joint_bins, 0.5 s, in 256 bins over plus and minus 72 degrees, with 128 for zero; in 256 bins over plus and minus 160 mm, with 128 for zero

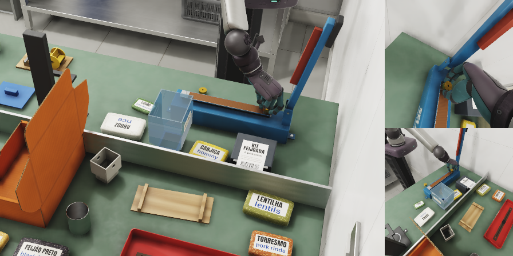R joints 28 55 29 85 23 34 -90, 619 26 923, 1 1 -100, 51 86 2, 19, tips 14 29 124, 23 63 125, 6 64 125, -10 43 56, -22 42 51. Torso joints 742. Base. Camera 1840 -242 2055, -70 2 -71, 0 100 4

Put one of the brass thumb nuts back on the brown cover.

85 112 89 148 174 79 179 11 129 129 128 128 128 129 128 128 128 128 128 128 128 128 128 127 128 128 128
